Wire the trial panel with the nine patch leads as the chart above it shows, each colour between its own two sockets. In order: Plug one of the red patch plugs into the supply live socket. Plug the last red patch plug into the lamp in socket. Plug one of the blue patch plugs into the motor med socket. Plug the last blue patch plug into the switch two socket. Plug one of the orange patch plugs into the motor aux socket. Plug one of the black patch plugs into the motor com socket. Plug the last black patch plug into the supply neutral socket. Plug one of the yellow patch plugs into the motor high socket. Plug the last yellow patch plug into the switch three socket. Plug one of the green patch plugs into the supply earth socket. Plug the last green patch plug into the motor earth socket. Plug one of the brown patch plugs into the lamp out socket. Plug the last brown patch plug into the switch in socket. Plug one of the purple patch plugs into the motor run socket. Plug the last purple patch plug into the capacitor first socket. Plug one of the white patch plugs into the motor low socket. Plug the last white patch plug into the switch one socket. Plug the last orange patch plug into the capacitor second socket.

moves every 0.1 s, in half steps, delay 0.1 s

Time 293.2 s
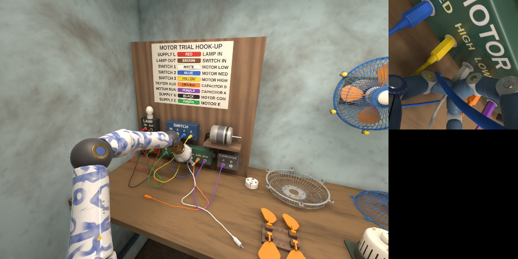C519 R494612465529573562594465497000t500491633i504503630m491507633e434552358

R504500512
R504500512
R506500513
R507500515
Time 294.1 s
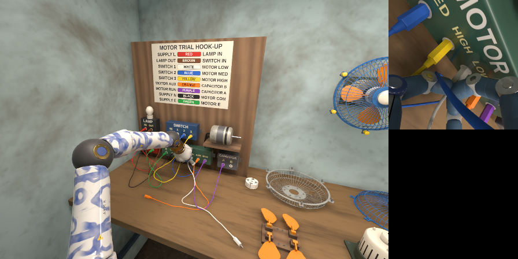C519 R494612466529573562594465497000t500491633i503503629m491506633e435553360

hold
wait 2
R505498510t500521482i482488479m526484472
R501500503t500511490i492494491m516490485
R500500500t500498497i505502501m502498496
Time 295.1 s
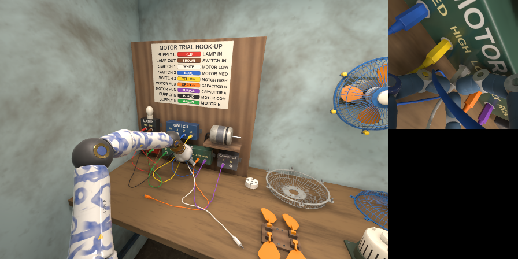C519 R495612466529572563594465497012t500486632i512507632m488507632e434552359

R494474468500508500500t500496501m499500500
R497468454499516502500t500498501
R504470444497524501500t500498500i503502500m498502500
R513472432496536501500t500499500
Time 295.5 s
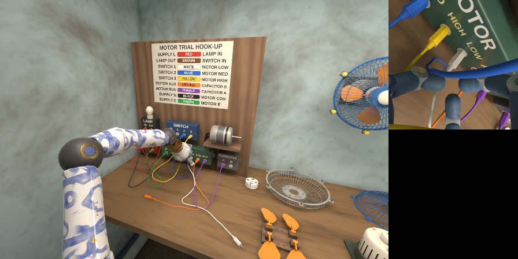C519 R494607458534572560593466489017t500482633i513508632m486508632e430550354

R520474422496546501500
R526478418497554501500
R530482413497558503500
R532488414497562503500
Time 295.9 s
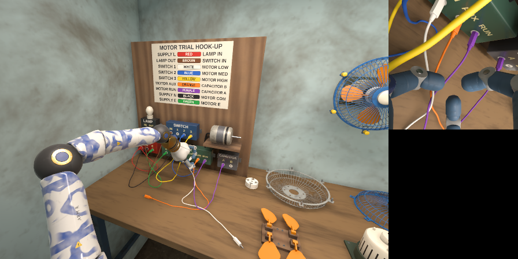C519 R499602441550574544585467459022t500481633i516510632m484510633e418553350

R535492417495562502500
R537498417497562503500
R539500418497562503500
R540502421497562503500
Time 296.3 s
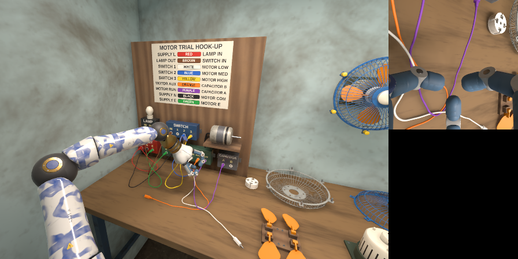C519 R507601422562577518561469427022t500481633i516510632m484510633e410562355

R540506421499562504500
R540510419499564504500
R542512419499564504500
R544514422501562504500
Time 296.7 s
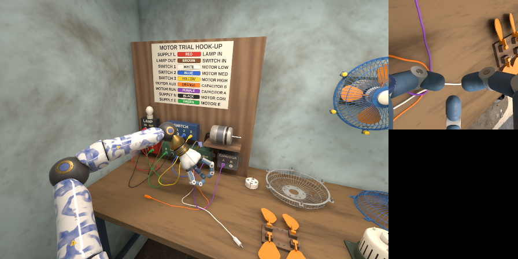C519 R515602405561579489523469408022t500481633i516510632m484510633e412569364

R542516419501560504500
R542522419501560504500
R544526422501558503500
R540530425503552503500
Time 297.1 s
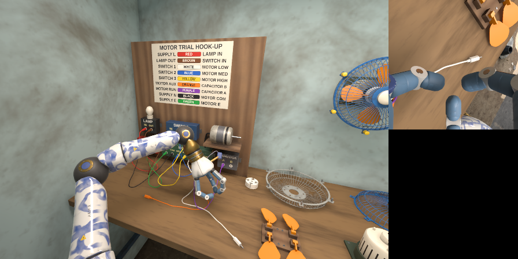C519 R524607387548581466482471406022t500481633i516510632m484510633e422574373

R536532432503546503500
R531534447501536503500
R525536458500526500500
R518536466500518500500
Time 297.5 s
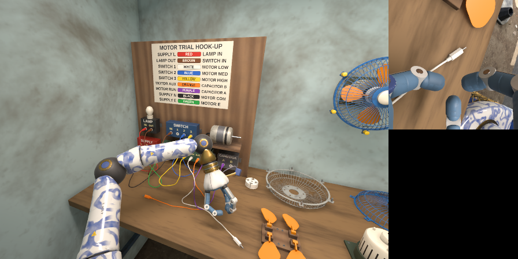C519 R531613374534582455456472415022t500481633i516510632m484510633e433578379

R512530477500510500500
R506518489
hold
hold
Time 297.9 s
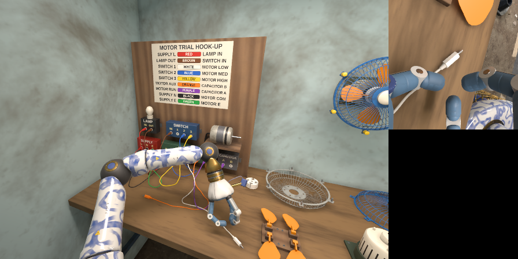C519 R533619369530582452449472419022t500481633i516510632m484510633e436580382

hold
R508508496
R513520492502500501500
R515528488
R515530486
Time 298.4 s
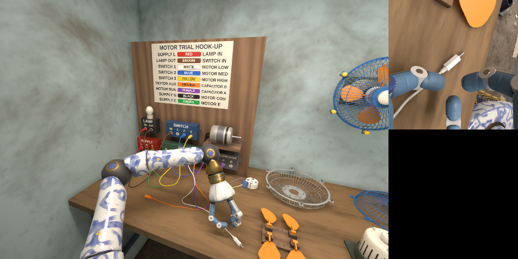C519 R535621368530583453449472419022t500481633i516510632m484510633e437581382

R515532488
R512530489
R508524490
R504520493
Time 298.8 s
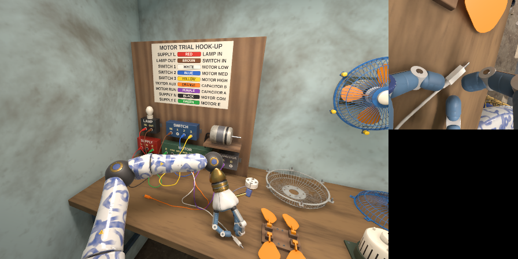C519 R537627366530583453449472419022t500481633i516510632m484510633e439583383

R501516496
R500510500
R500506500
R500506500t500503500i498498500m502498500
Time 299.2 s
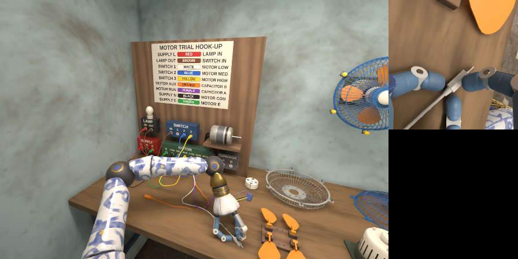C519 R538631365530583453449473418021t500481632i516510632m484510632e439583384

Rt500505500i496497500m504497500
hold
Rt500504500i496498500m504497500
Rt500504500i496498500m503497500
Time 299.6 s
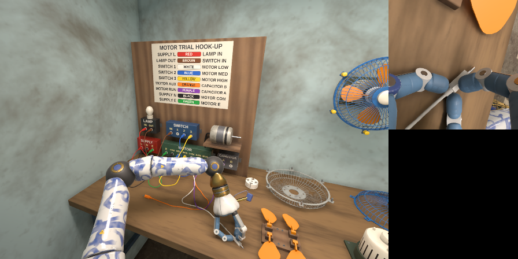C519 R538631365530583454449473418013t500486632i513507632m488508632e439583384

Ri496498500m503497500
Rt500504501i499500500m499499500
Rt500500499i498499498m502498498
Rt500502497i495497496m504497496
Ri495497497
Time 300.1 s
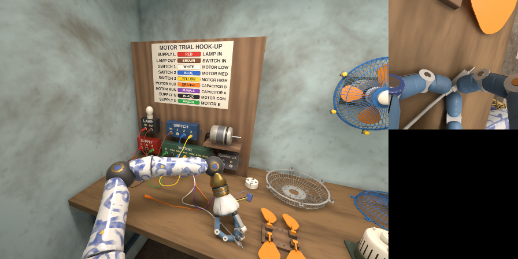C519 R538631365530583453449472418009t500489633i511507633m489507633e439584384

Rt500503498m505496497
R500500500t500503498
R500498500i498499501
R500492500
